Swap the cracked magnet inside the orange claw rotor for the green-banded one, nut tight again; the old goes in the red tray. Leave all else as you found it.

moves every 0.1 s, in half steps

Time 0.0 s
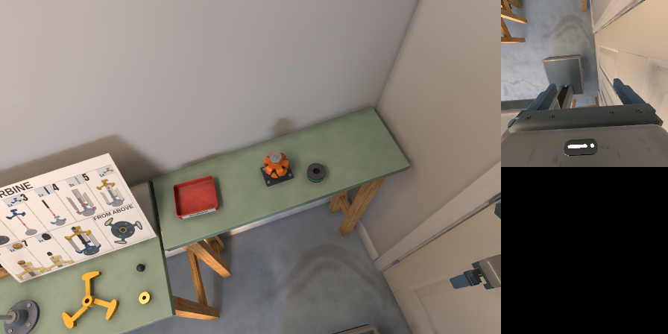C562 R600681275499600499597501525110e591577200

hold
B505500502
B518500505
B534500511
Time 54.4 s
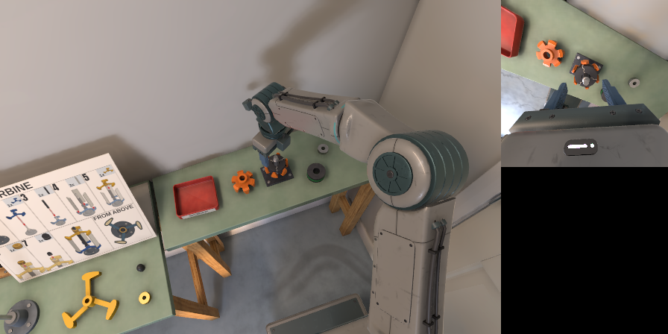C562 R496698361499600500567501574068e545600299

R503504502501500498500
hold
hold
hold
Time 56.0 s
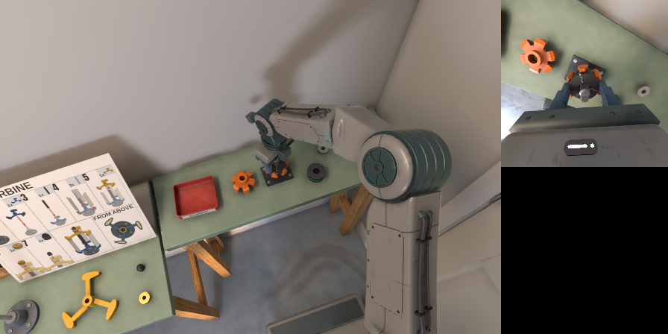C562 R497712361500600500567500574055e543605303

R500500500500500500490
R500500500500500500490
R500500500500500500490
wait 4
R500476500
R501450498
R500430500
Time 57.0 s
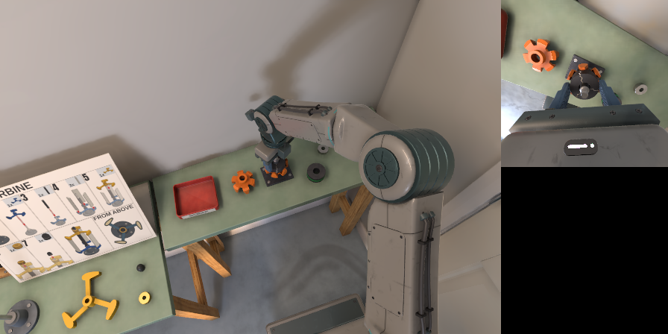C562 R497707361500600500567500574055e543603302

R501426498
R494434499e507478481
R486448496
R460468489
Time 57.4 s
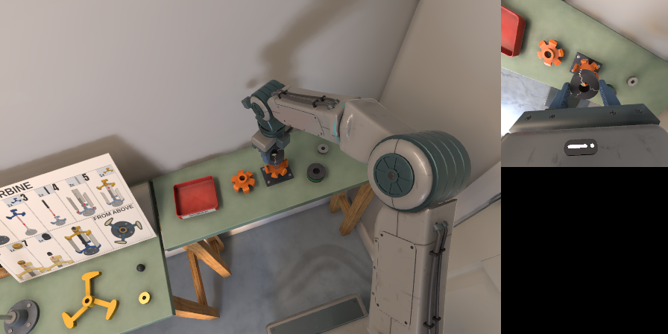C562 R496694361500600500567500574055e544598298

R431484479
R407500469
R397510466
R395518466
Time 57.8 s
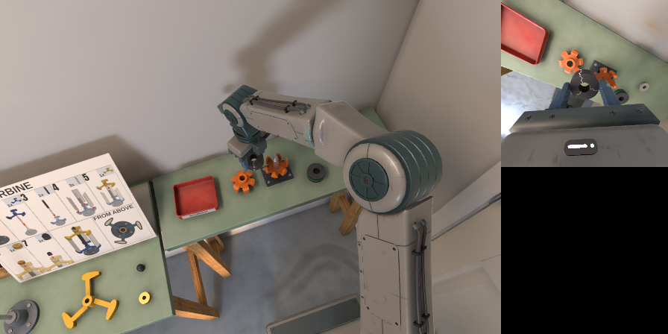C562 R479694356500600500567500574055e535599298

R395522466
R395528466e438530515
R396532467
R398538468
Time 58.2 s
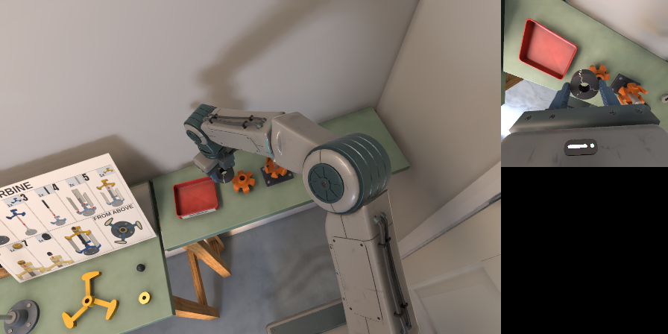C562 R457699349501600500567500574055e521604301

R401540468
R409544470
R418548473
R443546483
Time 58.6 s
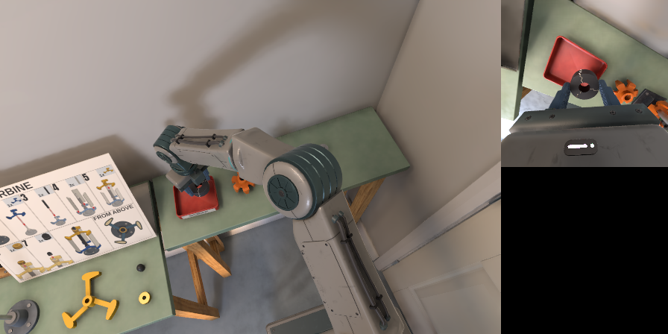C562 R440707344501600500567499575055e506613302

R467538490
R489520496
R498504499499502502500
hold
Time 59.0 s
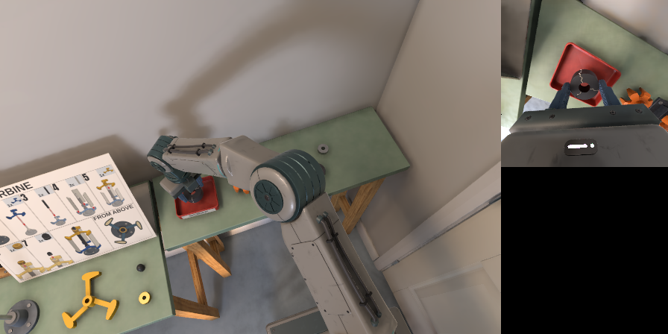C562 R434714342500600500567500574055e502617302

hold
R501514498
R501530498
R501538498
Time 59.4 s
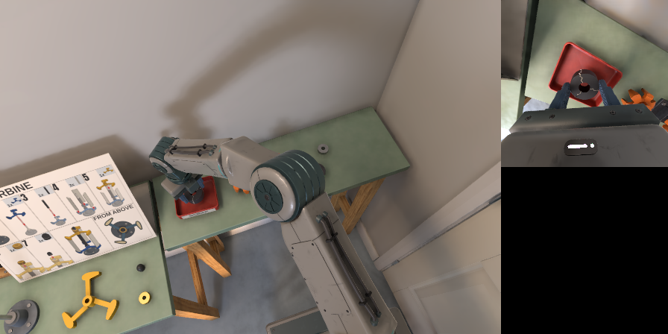C562 R434717342500600500567500574055e502619303

R500532500e499520509
R501522498
R501512498
R500504500
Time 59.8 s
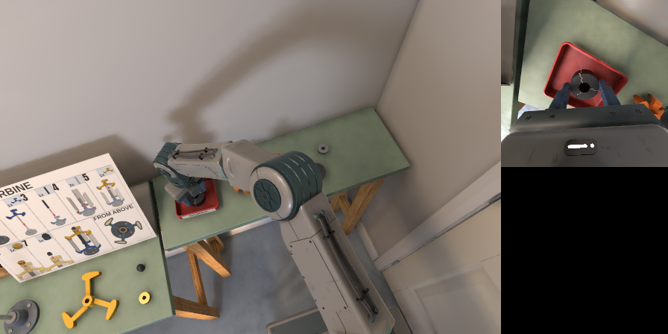C562 R434722342500600500567500574055e502622304

hold
hold
R500502500500500500510
hold
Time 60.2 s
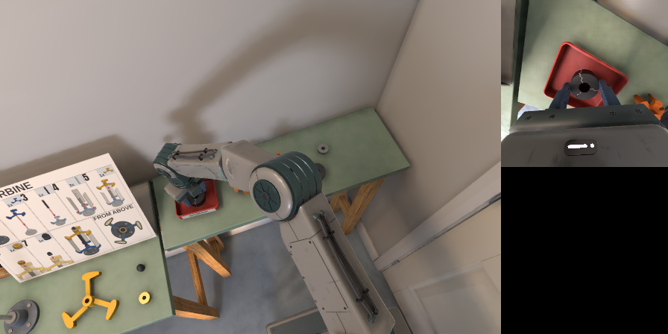C562 R434723342500600500567500574061e501622304

hold
hold
R503490499
R504470500
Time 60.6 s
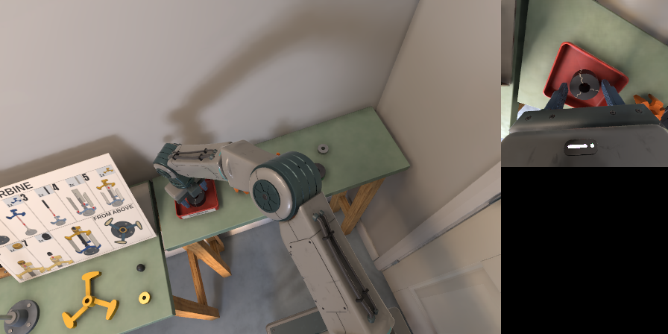C562 R434722342500600500567500574065e502621304

R521452503
R548442509
R577442515
R594442518
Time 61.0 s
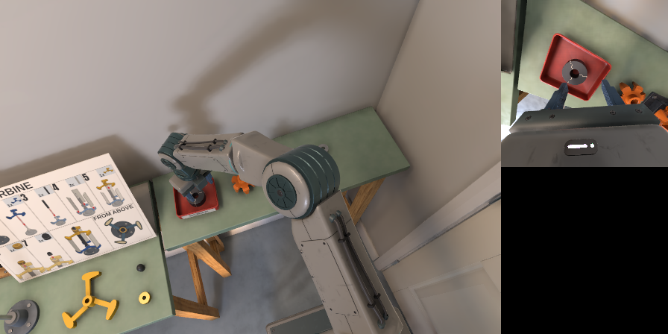C562 R443712343500600500567500574065e509612302

R603448518500498500513
R608452521e583450488
R610456522e581456487
R611460523e577460483
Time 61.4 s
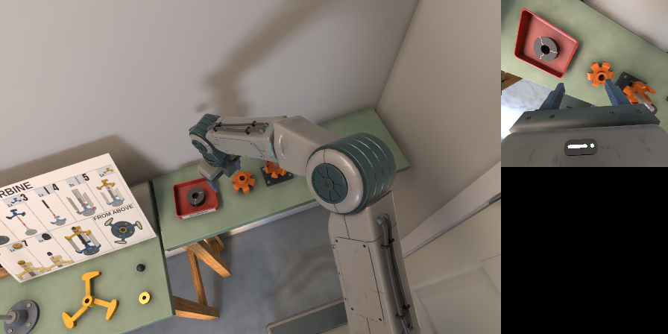C562 R464702347500600500567500574078e526602299

R612466522e572466480
R613472520e570470479
R615478521e568476479
R616484524e565480480
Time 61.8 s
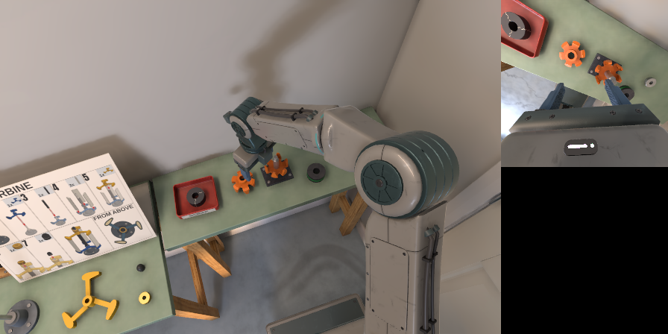C562 R488696351500600500567500574078e541595295

R616492524e561486482
R617502522e559492486
R612518522e555502493
R608538521e552514502
